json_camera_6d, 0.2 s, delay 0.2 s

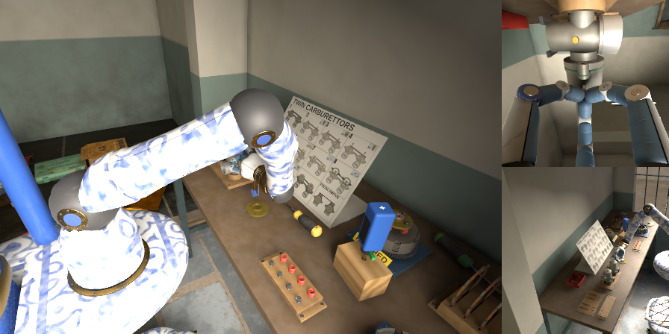R -40 -43 924, -48 -41 77, -75 -26 -60, 2, tips 0 -10 132, 7 4 132, -8 4 132. Base. Camera 1410, 2 -85 -52
{"arm": {"position": [-0.040, -0.043, 0.924], "rotation": [-0.452, 0.872, 0.186, -0.753, -0.261, -0.604], "gripper": 0.002, "thumb": [0.000, -0.010, 0.132], "index": [0.007, 0.004, 0.132], "middle": [-0.008, 0.004, 0.132]}, "base": [0.000, 0.000, 0.000]}

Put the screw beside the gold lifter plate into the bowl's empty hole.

{"arm": {"position": [-0.043, -0.043, 0.930], "rotation": [-0.453, 0.872, 0.187, -0.753, -0.261, -0.604], "gripper": 0.000, "thumb": [0.000, -0.007, 0.129], "index": [0.004, 0.002, 0.130], "middle": [-0.003, 0.002, 0.128]}, "base": [0.000, 0.000, 0.000]}
